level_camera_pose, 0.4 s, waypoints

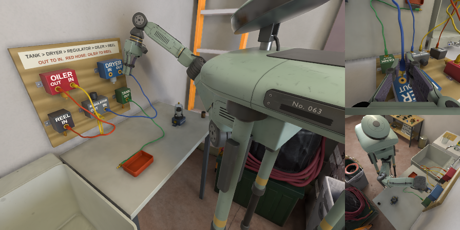R -234 229 878, -32 92 -23, -53 -38 -76, 13. Base. Camera 577, -1 49 87, 100 1 0
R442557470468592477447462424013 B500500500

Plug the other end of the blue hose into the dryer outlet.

R439557471468592478448463423000
